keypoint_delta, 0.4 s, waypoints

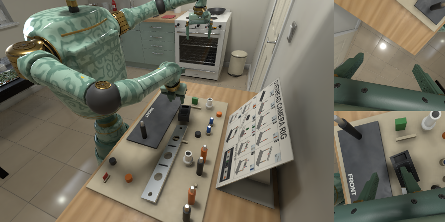R 22 503 679, 14 92 36, 93 0 -36, 50. L 165 309 1025, 1 100 7, -100 1 4, 110. Base. Camera 632, -3 64 77, 100 5 0

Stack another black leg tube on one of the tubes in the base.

R518499396534508487500508436 L500500500 B500500500
